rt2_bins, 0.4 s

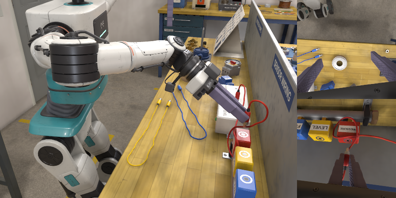R 594 -338 184, 76 -30 -58, 36 93 0, 13. L 396 367 283, 0 0 -100, 0 100 0, 128. Base. Camera 382 -936 548, -6 88 -48, 100 7 0

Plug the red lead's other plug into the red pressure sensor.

0 129 128 124 128 128 128 255 128 128 128 128 128 128 0 128 128 128
